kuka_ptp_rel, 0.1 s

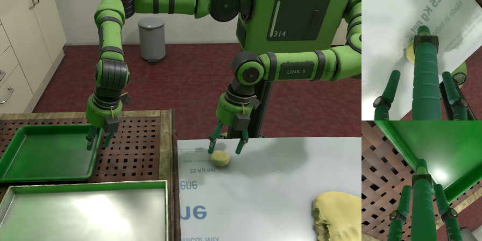R joints 7 95 -23 100 72 -77 13, 363 -584 60, 0 -34 -94, -1 -94 34, 43. L joints 82 -21 -91 69 76 -79 68, 396 -236 63, 12 -17 -98, -40 -91 11, 77. Torso joints 627. Camera 903 -370 611, -75 3 -67, 4 100 0

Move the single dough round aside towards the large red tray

R: PTP_REL {A1 -0.30, A2 -0.80, A3 -0.30, A4 -0.68, A5 -0.80, A6 0.69, A7 -0.36}
L: PTP_REL {A1 -1.11, A2 -0.07, A3 -0.74, A4 -0.50, A5 -0.79, A6 0.80, A7 -0.15}
